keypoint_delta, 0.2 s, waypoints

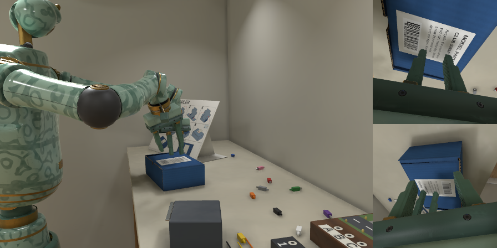R -58 203 1031, 19 93 33, -88 31 -35, 59. L -45 258 1149, 6 96 -29, 93 6 37, 28. Base. Camera 1165, 0 14 99, 100 3 0

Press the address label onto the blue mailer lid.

R542492458486512499470499493 L477499479512502524502508521 B500500500
